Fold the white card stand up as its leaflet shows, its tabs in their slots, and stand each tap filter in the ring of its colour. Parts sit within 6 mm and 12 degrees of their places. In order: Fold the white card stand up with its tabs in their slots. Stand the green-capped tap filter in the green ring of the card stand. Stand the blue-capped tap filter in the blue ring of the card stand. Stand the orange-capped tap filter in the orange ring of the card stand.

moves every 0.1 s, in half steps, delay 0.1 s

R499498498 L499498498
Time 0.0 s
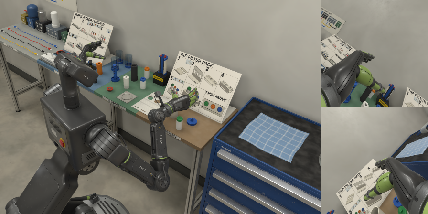C537 R534708566520506598596476482096t515488623i521606624m504606625r487607622l472604602e504770474 L418697649594503534530542414096t515512623i521394624m504394625r487393622l472396602e379780591

R499494498 L499494498
R499482498e500484500 L499482498e500484500
R499466498e499468498 L499466498e499468498
R499452498e501456502 L499450498e499456503
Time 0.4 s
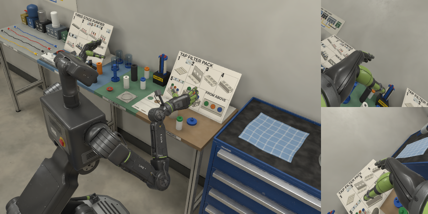C537 R534705566520506598596476482096t515488623i521606624m504606625r487607622l472604602e504768474 L418694649594504534530542414096t515512623i521394624m504394625r487393622l472396602e379778592

R499446498e505452506 L499444498e501450513
R499448498e504454505 L499448498e502454508
R499454498e500458500 L501456497e500458500
R499458498e499460498 L500458496e500460496
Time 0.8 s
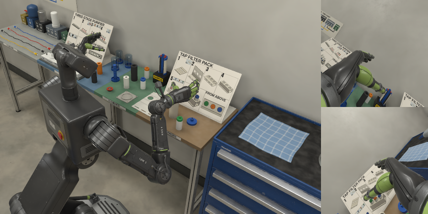C537 R534694566520506598596476482096t515488623i521606624m504606625r487607622l472604602e505758475 L418683649594504534530542414096t515512623i521394624m504394625r487393622l472396602e379768594

R498458496e499460498 L498456496e501458497
R498458496e499460498 L498456496e499460498
R500460496e498460496 L499460498e499462494
R499472498e494468492 L499472498e499470483
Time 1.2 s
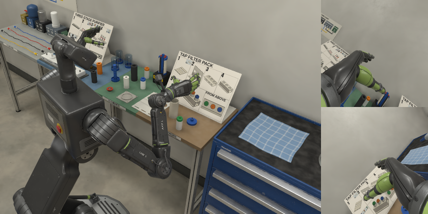C537 R534685566520506598596476482096t515488623i521606624m504606625r487607622l472604602e505749475 L418674649594504534530542414096t515512623i521394624m504394625r487393622l472396602e379759594

R499488498
hold
hold
hold
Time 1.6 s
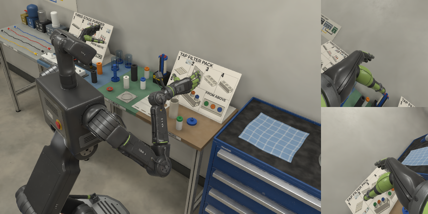C537 R535683566520506598596476482096t515488623i521606624m504606625r487607622l472604602e504745474 L418672649594504534530542414096t515512623i521394624m504394625r487393622l472396602e379755591

hold
B500501500
B499508501
B498520504
B498533506
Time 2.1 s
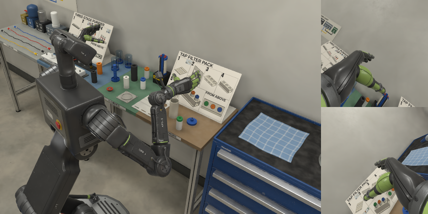C537 R534683566519506598596477482096t515488623i521606624m504606625r487607622l472604602e503745475 L418672649594504534530542414096t515512623i521394624m504394625r487393622l472396602e378755592

B497543508
B496550509
B495555510
L499496494 B495555510
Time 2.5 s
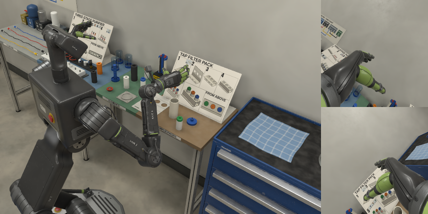C537 R519683582517506598596476485096t515488623i521606624m504606625r487607622l472604602e491745490 L401672663593504537532542415096t515512623i521394624m504394625r487393622l472396602e363755604

B495552510
B496544509
B498535507
B499523504
